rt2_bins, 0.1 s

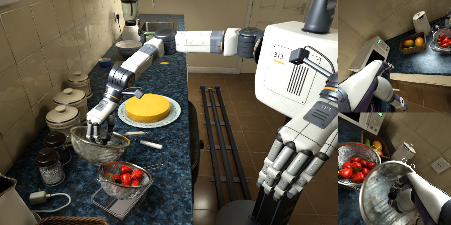R 682 -265 143, 11 8 -99, 94 31 13, 19, tips 15 28 124, 24 60 125, 6 64 125, -10 40 63, -21 39 57. L 502 253 350, 0 0 -100, -100 0 0, 96, tips 15 12 123, 21 -106 124, 4 -106 125, -13 -107 122, -28 -104 102. Base. Camera 849 399 665, -46 -71 -53, -84 54 1

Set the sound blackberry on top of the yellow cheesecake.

0 115 117 132 128 129 121 243 128 128 128 128 128 128 128 128 128 128 128 128 128 128 128 128 128 128 128 128 128 0 128 128 128 128 128 128 128 128 128 128 128 128 128 128 128 128 128 128
